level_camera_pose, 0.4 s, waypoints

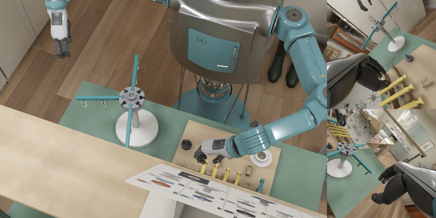R -345 1067 870, 0 100 0, -4 0 -100, 44, tips 15 17 124, 22 76 125, 4 76 125. L 119 1224 530, -6 100 -7, 97 4 -24, 19, tips 15 -30 125, 21 -64 126, 3 -64 126. Base. Camera 1400, -2 86 51, 100 2 0
R414767468500600500496500400044t500500500i500500500m500500500 L530806382494600493597504476019t500500500i500500500m500500500 B500500500

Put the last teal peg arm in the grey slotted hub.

Rt500499500 L564818365498600495594500466019
